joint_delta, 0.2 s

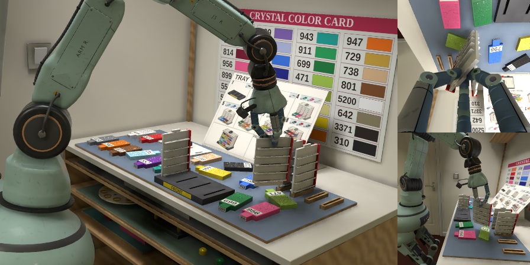R joints 28 15 99 16 44 -97, 492 -219 189, 31 -1 -95, 48 86 14, 0, tips 0 -12 145, 5 4 144, -5 4 145. Torso joints 272. Base. Camera -467 -1009 527, 64 72 -26, 76 -65 5

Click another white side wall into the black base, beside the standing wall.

R453430611493445550532t500527482i470482472m530481470
